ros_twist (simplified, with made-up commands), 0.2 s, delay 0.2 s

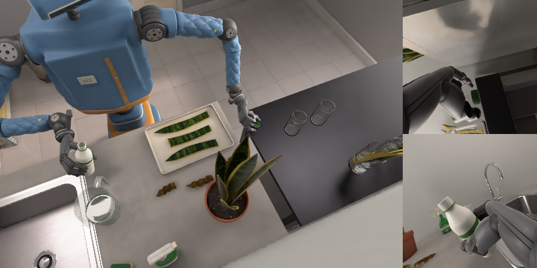R 456 -101 269, 62 71 -33, 78 -53 33, 37, tips 16 17 123, 26 69 125, 6 73 125, -15 76 121. L 352 645 21, 62 68 -39, -78 61 -17, 32, tips 17 -13 123, 26 -79 125, 6 -44 75, -13 -40 67. Camera 893 224 1134, -45 11 -89, 27 96 -1

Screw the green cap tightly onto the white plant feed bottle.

right_twist: {linear: {x: 0.000, y: 0.000, z: 0.000}, angular: {x: 0.00, y: 0.00, z: 0.00}}
right_gripper: {position: 0.022}
right_thumb: {thumb_x: 0.000, thumb_y: 0.000, thumb_z: 0.000}
right_index: {index_x: 0.000, index_y: 0.000, index_z: 0.000}
right_middle: {middle_x: 0.000, middle_y: 0.000, middle_z: 0.000}
right_ring: {ring_x: 0.000, ring_y: 0.000, ring_z: 0.000}
left_twist: {linear: {x: 0.003, y: -0.001, z: -0.007}, angular: {x: 0.00, y: 0.00, z: 0.00}}
left_gripper: {position: 0.032}
left_thumb: {thumb_x: 0.000, thumb_y: 0.000, thumb_z: 0.000}
left_index: {index_x: 0.000, index_y: 0.000, index_z: 0.000}
left_middle: {middle_x: 0.000, middle_y: 0.000, middle_z: 0.000}
left_ring: {ring_x: 0.000, ring_y: 0.000, ring_z: 0.000}
